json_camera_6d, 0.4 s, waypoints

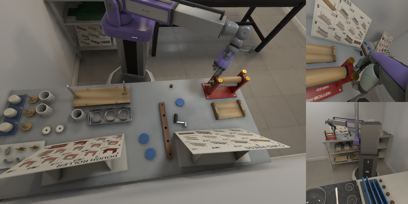R 387 -172 856, -7 43 90, -58 71 -39, 21, tips 9 27 122, 23 63 122, 6 63 123, -8 29 65, -17 31 57. Base. Camera 1705, 7 -43 -90
{"arm": {"position": [0.387, -0.172, 0.856], "rotation": [0.808, 0.552, -0.204, -0.585, 0.713, -0.387], "gripper": 0.021, "thumb": [0.009, 0.027, 0.122], "index": [0.023, 0.063, 0.122], "middle": [0.006, 0.063, 0.123], "ring": [-0.008, 0.029, 0.065], "little": [-0.017, 0.031, 0.057]}, "base": [0.000, 0.000, 0.000]}

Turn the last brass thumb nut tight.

{"arm": {"position": [0.389, -0.173, 0.857], "rotation": [0.967, -0.188, 0.169, 0.242, 0.883, -0.403], "gripper": 0.026, "thumb": [0.011, 0.025, 0.121], "index": [0.023, 0.065, 0.122], "middle": [0.006, 0.066, 0.122], "ring": [-0.008, 0.029, 0.064], "little": [-0.016, 0.030, 0.058]}, "base": [0.000, 0.000, 0.000]}
